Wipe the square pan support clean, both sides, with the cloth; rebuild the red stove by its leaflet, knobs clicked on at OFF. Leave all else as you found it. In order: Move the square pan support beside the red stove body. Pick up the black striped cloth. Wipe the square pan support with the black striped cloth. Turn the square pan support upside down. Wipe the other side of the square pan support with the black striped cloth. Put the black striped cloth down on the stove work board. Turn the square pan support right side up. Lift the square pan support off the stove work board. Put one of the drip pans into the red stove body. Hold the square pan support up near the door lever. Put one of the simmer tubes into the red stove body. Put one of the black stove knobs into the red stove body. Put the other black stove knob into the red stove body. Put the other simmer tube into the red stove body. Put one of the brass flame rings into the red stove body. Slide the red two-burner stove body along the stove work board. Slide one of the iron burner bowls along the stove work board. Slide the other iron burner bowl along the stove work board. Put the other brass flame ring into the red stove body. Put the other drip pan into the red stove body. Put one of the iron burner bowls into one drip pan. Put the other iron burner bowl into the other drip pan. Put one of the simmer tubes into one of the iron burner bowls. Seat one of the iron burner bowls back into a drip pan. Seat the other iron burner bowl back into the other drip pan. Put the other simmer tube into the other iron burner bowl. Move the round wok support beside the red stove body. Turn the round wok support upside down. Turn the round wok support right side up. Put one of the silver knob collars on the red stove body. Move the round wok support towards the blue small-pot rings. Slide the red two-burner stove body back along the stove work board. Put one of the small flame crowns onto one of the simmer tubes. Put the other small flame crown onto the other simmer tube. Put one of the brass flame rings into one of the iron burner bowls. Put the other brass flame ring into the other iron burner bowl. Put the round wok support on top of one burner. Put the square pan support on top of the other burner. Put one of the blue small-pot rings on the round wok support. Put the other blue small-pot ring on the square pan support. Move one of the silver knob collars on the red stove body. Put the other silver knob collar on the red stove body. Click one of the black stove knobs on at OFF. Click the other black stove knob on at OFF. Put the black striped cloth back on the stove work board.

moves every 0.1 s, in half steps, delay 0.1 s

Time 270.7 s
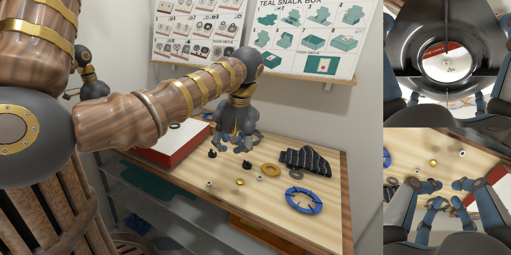C528 R531590382502595531448475582035t500472679i527500678m500527679r473500678e451529292 L394597451510599508401509514195t500626667i627500667m500373667r373500668e335555359

L417498430503480496500
L425498437503482496500
L440498448502486499500
L458498465500490500500
L473500478500494500500
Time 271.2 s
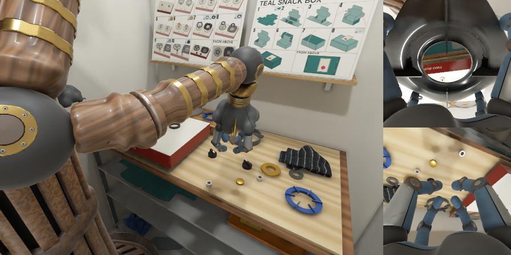C528 R531590382502595531448474582035t500472679i527500678m500527679r473500678e451529292 L374597433512598513401513498195t500626667i627500667m500373667r373500668e329544329

L487500491
hold
hold
hold
hold
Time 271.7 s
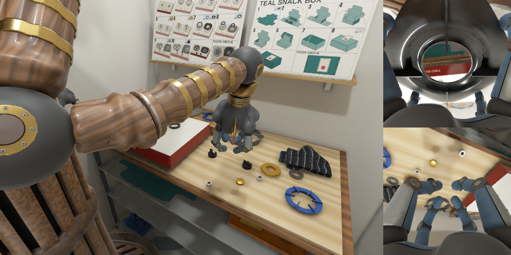C528 R531590382502595531448475582035t500472679i527500678m500527679r473500678e451529292 L371597431512598513401513495195t500626667i627500667m500373667r373500668e328541324

hold
hold
L499500503i433499513r562499513
hold
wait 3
R497502504
